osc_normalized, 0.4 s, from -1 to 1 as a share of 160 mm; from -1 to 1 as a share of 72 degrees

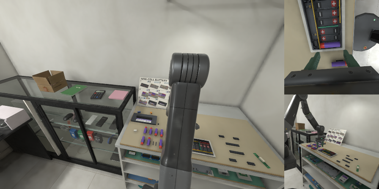R 471 4 915, 0 0 -100, -99 -17 0, 69. Base. Camera -84 34 1552, 80 33 -50, 38 -93 0

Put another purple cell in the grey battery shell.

[-0.188, 0.589, 0.057, 0.000, 0.000, 0.000, -0.40, 0.000, 0.000, 0.000]
